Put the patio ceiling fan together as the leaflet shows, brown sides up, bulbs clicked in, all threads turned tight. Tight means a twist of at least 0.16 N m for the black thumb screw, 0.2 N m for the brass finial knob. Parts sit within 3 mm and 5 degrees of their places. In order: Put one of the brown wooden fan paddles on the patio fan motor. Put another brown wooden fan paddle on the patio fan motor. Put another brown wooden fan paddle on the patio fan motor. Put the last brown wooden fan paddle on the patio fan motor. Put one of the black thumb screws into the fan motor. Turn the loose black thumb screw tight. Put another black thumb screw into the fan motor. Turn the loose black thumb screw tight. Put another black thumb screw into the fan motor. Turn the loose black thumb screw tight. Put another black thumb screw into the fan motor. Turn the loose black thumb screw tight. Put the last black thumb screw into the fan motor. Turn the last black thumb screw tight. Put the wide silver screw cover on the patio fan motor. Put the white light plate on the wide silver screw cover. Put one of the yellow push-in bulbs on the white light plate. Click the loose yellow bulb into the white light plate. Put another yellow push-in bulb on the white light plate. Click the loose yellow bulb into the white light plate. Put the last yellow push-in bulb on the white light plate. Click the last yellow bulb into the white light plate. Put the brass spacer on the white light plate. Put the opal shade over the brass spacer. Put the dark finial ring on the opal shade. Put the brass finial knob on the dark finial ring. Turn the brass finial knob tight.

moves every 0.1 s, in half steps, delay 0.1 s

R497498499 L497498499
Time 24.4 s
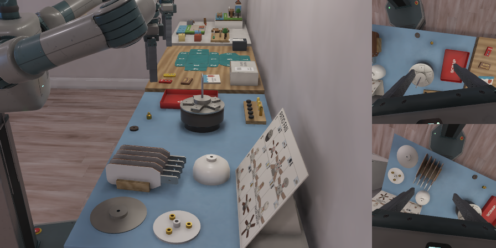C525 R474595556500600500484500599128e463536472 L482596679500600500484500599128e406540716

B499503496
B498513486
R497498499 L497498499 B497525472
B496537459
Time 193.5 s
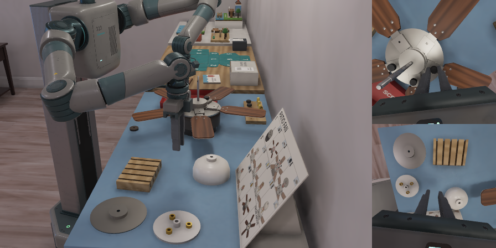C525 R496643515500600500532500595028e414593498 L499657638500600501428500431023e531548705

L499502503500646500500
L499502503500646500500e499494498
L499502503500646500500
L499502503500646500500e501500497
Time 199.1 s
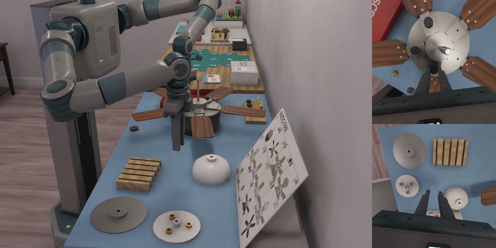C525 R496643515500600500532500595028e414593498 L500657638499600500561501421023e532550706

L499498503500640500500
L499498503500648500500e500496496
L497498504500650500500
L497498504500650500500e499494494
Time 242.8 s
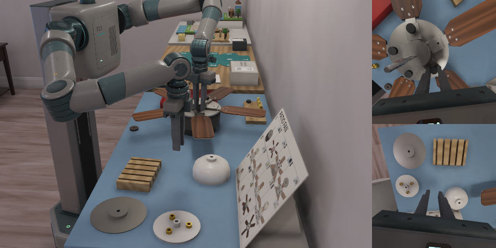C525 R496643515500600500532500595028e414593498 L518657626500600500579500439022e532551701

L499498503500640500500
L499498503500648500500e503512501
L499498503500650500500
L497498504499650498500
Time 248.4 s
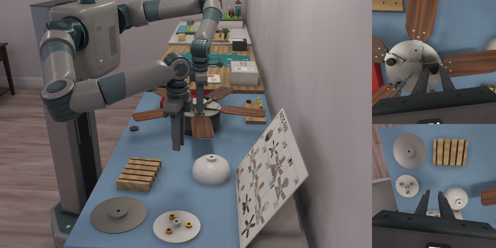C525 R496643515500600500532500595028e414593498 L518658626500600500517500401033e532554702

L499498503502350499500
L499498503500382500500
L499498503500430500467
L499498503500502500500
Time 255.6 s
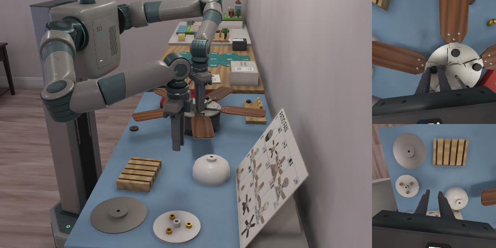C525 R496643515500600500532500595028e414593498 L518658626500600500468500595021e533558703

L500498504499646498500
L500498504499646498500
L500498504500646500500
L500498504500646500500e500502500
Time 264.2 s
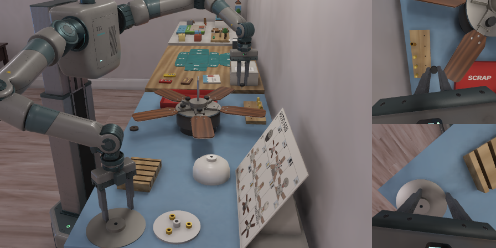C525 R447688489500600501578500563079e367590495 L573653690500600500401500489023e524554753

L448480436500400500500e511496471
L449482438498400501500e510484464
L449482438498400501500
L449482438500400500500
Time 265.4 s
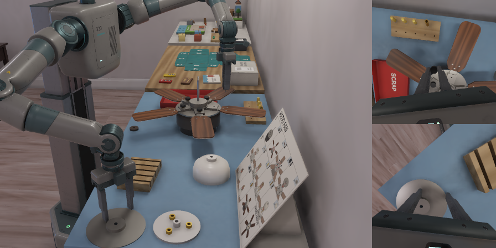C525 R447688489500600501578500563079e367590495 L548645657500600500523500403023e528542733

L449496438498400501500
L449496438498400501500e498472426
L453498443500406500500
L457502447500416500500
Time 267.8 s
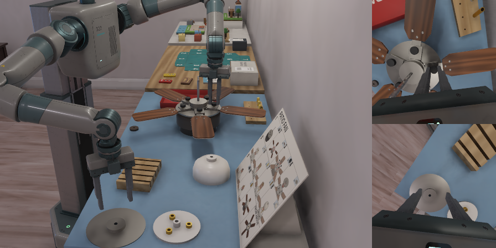C525 R447673482500600501591500541079e365585495 L535657639500600500596500471023e530541709

L496506502500624500500e512544516
L496506502500642500500
L497506504500646500500
L497506504500648500500
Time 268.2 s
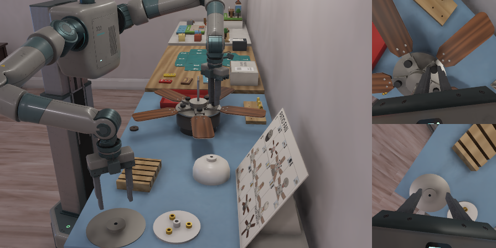C525 R447673482500600501591500541079e365585495 L535657639500600500558500418023e531546712

L496504502500648500500
L498504501500650500500
R499496503 L498504501500650500500
L498504501500650500500e504520503
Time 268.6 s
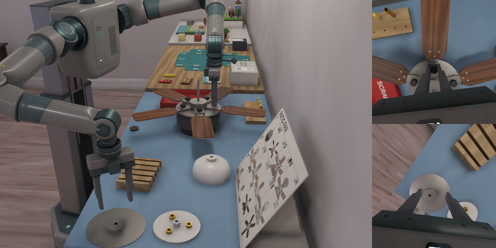C525 R447673482500600501591500541079e365585495 L535657639501600500478500402023e532550715

L498504501500650500500
L498504501500650500500
L498504501500648500500e503516501
L498504501500648500500
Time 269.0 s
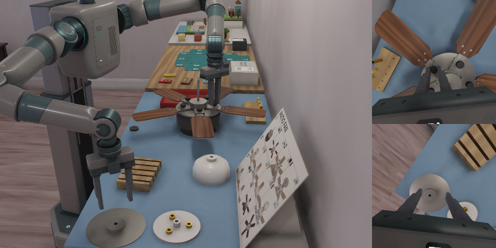C525 R447673482500600501591500541079e365585495 L535657639500600500413500451023e532553716

L496504502500648500500
L496504500500650500500e503516496
L496504500500650500500
L496504500500650500500
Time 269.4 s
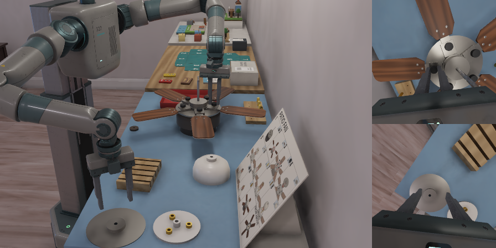C525 R447673482500600501591500541079e365585495 L535657639500600500405500531023e533555717

L496504500500650500500e503516501
L496504500498650501500
L496504500498650501500e502512499
L496504500498648501500
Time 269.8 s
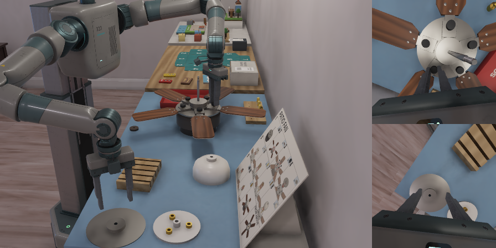C525 R447673482500600501591500541079e365585495 L535657639500600500459500591023e533556717

L496504500498648501500
L496504502498648501500e502514499
L495504503500650500500
L495504503500650500500
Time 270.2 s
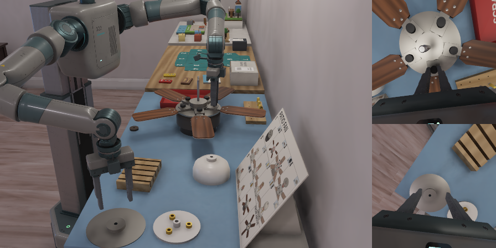C525 R447673482500600501591500541079e365585495 L535657639500600500540500592023e533558718

L495504503500650500500e502514499
L496504502501642502500
L496504502501602502500
L496504502500558500500
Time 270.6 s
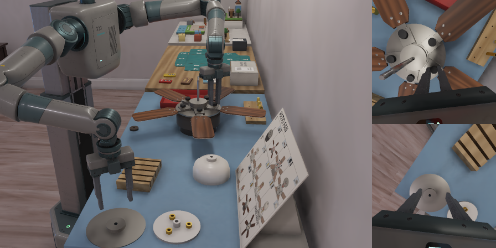C525 R447673482500600501591500541079e365585495 L535657639500600500594500534023e533559718

hold
hold
hold
hold
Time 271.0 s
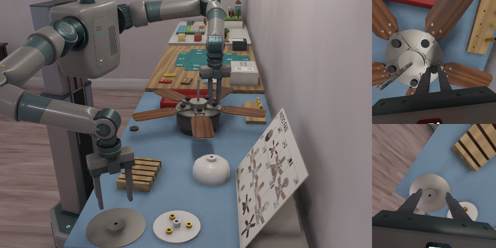C525 R447673482500600501591500541079e365585495 L535657639500600500598500519023e533559718

R499498485 L496504502500454500510e500498496
R499498470498502501500 L496504502500408500500
R498496459 L496502502500370500500
R498496459 L499498503500358500500e499492494
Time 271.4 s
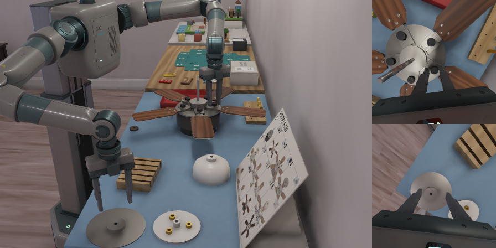C525 R447673479500600501591500541079e366585495 L534658639500600500589500546033e533559718

R499496470497500499500 L497498504498352501500
L500498504498352501500
L499498503500350500500e499492494
L499498503500350500500
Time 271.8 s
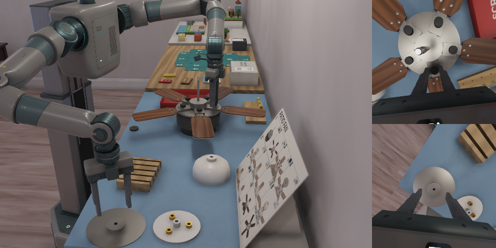C525 R447673474500600500591500540079e366586495 L534658639500600500526500597033e533558718

L498498501500350500500
L498498501500352500500e499492494
L499498503500352500500
L499498503500352500500
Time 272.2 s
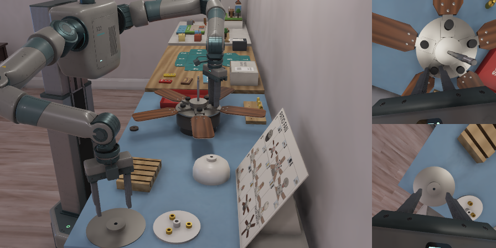C525 R447673474500600500591500541079e366586495 L534658639500600500445500583033e533557717

L499498503500350500500e499492494
L499498503500350500500
L499498503499350498500e498488492
L499498503499352498500
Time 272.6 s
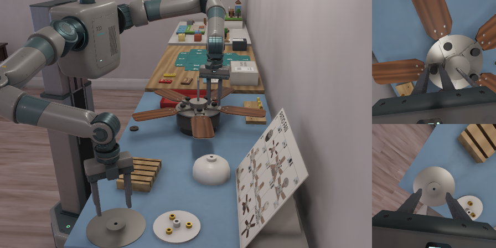C525 R447673474500600500591500541079e366586495 L534658639500600500401500514033e533555717

L499498503499352498500e498490492
L499500503500352500500
R499496503 L499500503500350500500e499488487
L499498503500350500500
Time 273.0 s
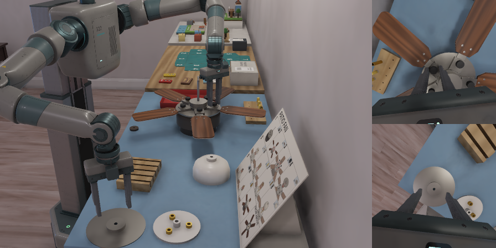C525 R447673474500600500591500541079e366586495 L534658639500600500423500436033e532553716

L499498503500350500500
L499498503500352500500e498486490
L499498503500352500500
L498498501500352500500
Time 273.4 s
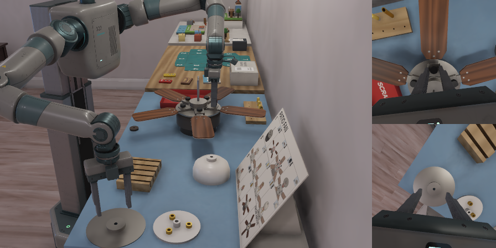C525 R447673474500600500591500541079e366586495 L535658639500600500497500400033e532551715

L497500504500350500500e497486484
L499498503500350500500
L499498503500352500500
L499498503500384500500
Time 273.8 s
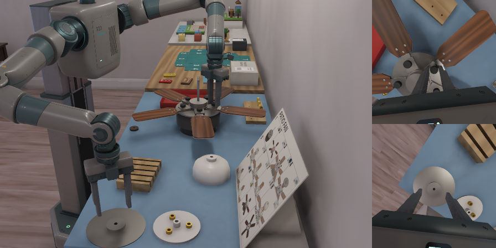C525 R447673474500600500591500541079e366586495 L534658639500600500573500431033e532548713

L497498504500432500467
L496498502500504500500e507534510
L497498504500570500500e512560525
L497498504500616500500
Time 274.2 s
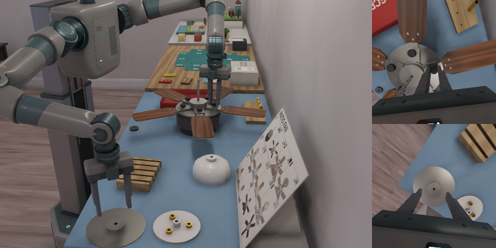C525 R447673474500600500591500541079e366586495 L535658639500600500590500457023e531548713

L497498504500640500500
L497498504500650500500
L499498503500652500500
L499498503500650500500e502514504
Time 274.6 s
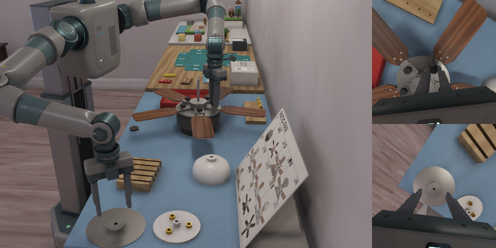C525 R447673474500600500591500541079e366586495 L535658639500600501535500406023e533555717

L498498501500650500500
L498498501500650500500e501508497
L498498501498652501500
L498498501498652501500
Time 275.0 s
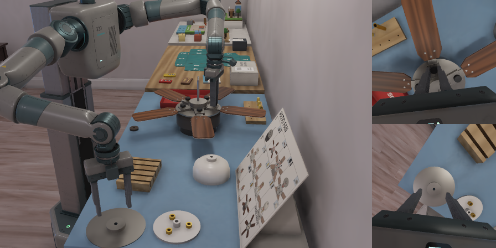C525 R447673474500600500591500541079e366586495 L535658639500600500453501412023e533557718

L498498501500650500500e501506502
L498498501500650500500
L498498501498650501500
L497498499498652501500e501508497
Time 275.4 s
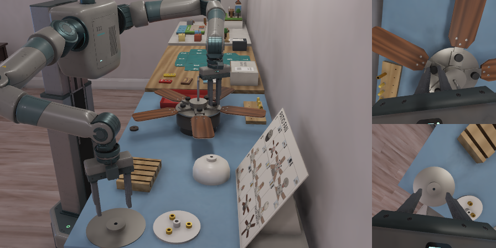C525 R447673474500600500591500541079e366586495 L535658639500600500403500477023e533558718

L496498500498652501500
L496498500500652500500
L496498500500650500500
L496498500500650500500e501508497
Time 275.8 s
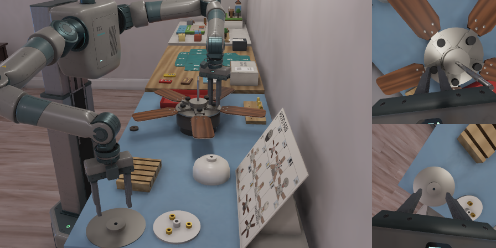C525 R447673474500600500591500541079e366586495 L535658639500600500419500558023e533559719

L496498500501650502500
L496498500501652502500
L494498501501652502500e501506497
L494498501501652502500
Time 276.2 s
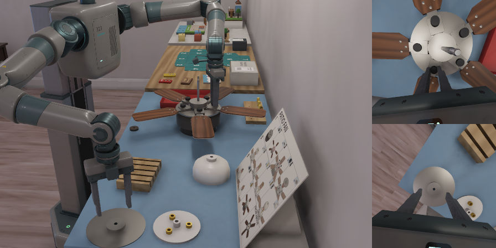C525 R447673474500600500591500541079e366586495 L535658639500600500490500600023e533561719

L495498503501650502500
L495498503501650502500e501506493
L495498503501650502500
L495498503500652500500
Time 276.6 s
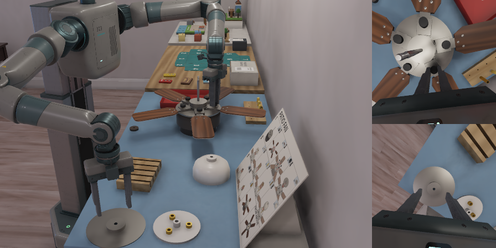C525 R447673474500600500591500541079e366586495 L535658639500600500568500573023e533562719

L495498503500630500500
L495498503500586500500
hold
hold
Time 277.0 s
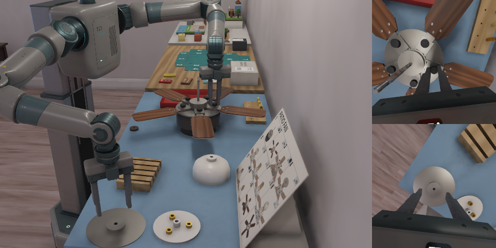C525 R447673474500600500591500541079e366586495 L535658639500600500599500516023e533563720

hold
hold
R499518503 L497498504500452500510e500496491
R497538504500498500500 L497498504500404500500
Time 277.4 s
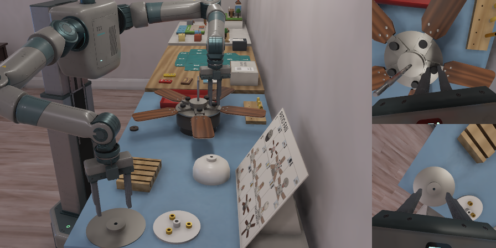C525 R447673474500600500591500541079e366586495 L535658639500600500599500513023e533563720

R497558504 L495498504500368500500
R499562503 L495498503501354502500e499492494
R499558503 L495498503501348502500
R499548503500500500500 L499498503500348500500
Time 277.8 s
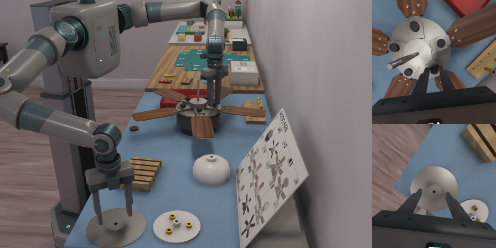C525 R447682474500600500591500541079e368589495 L534658639500600500567500574033e533562720

R499532503 L501498502500348500500
L501498502500350500500e500496496
L499498503500350500500
L499498503500350500500
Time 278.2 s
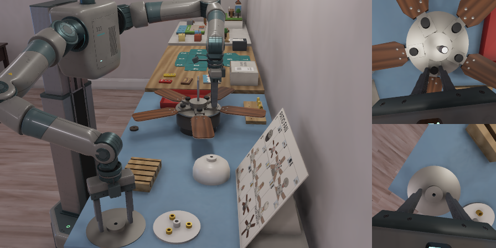C525 R447688474500600500591500541079e369592495 L534658639500600500488500599033e533561719

L499498503500348500500e500496496
L499498503500348500500
L499498503500348500500e499490494
L499498503500350500500
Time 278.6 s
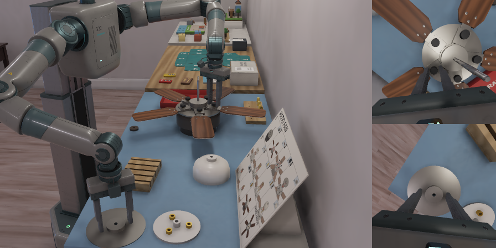C525 R447688474500600500591500541079e369592495 L534658639500600500417500556033e533560719

L499498503500350500500
L499498503500350500500
L499498503500348500500e499492494
L499498503499348498500
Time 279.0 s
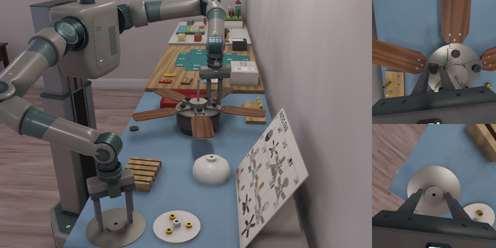C525 R447688474500600500591500541079e369592495 L534658639500600500403500475033e533559718

L499498503499350498500
L496498502500350500500
L499498503500350500500e499492489
L499498503500348500500
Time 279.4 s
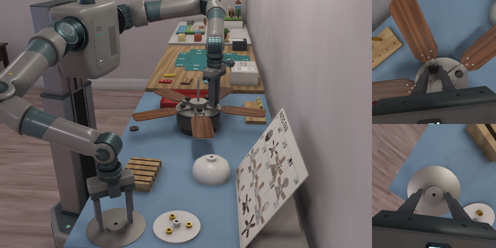C525 R447688474500600500591500541079e369592495 L534658639500600500455500411033e533558718

L499498503500348500500
L497500504500350500500
L499500503500350500500e499492489
L499498503500350500500
